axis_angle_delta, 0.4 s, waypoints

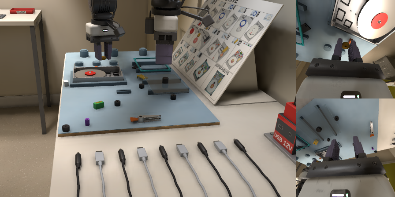R 175 -108 136, 0 0 -100, 0 -100 0, 41. L -14 131 65, 0 0 -100, -88 -47 0, 21. Base. Camera 144 -859 347, 0 92 -40, 100 2 3

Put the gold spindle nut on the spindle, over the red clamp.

right position: 0.0 0.0 0.0
left position: -2.2 -6.8 -0.4; rotation: 0.00 0.00 1.00 36.1; gripper: 0.0
base: 0.0 0.0 0.0
